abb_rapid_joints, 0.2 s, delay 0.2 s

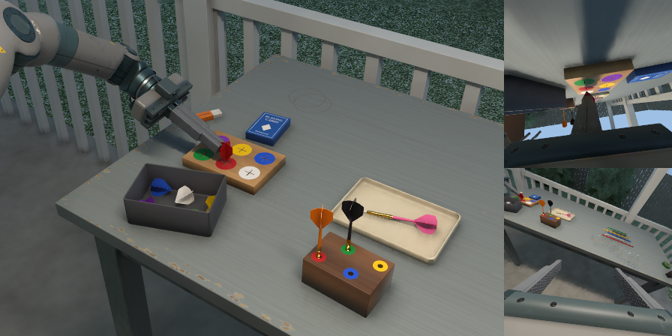R joints 57 29 -34 117 -111 80 -5, 638 -34 228, 41 70 -58, 90 -40 15, 128. L joints 43 98 -100 51 24 78 55, 355 823 60, 78 -45 -44, 51 86 2, 0. Torso joints 620. Camera 446 -143 741, -2 79 -61, 100 2 0
T_ROB_R: MoveAbsJ [57.1,29.5,-34.5,117.2,-110.7,79.7,-5.0], vmax, fine, tool0;
T_ROB_R: g_MoveTo 128.0;
T_ROB_L: MoveAbsJ [43.0,98.2,-100.0,50.9,24.0,78.4,54.9], vmax, fine, tool0;
T_ROB_L: g_MoveTo 0.0;
Set_torso [619.6];

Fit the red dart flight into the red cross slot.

T_ROB_L: MoveAbsJ [42.9,98.0,-100.2,50.9,24.3,78.3,54.7], vmax, fine, tool0;
